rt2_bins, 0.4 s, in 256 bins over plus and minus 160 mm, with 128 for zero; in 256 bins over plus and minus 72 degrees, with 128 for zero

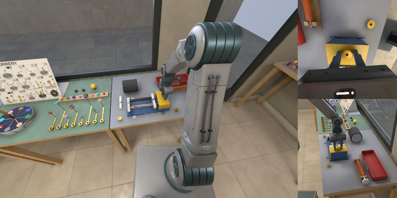R 503 56 93, 0 1 -100, -95 -31 0, 37. Base. Camera -1 152 695, 62 1 -78, 2 -100 0

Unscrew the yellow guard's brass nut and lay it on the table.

0 128 128 129 127 128 37 170 128 128 128
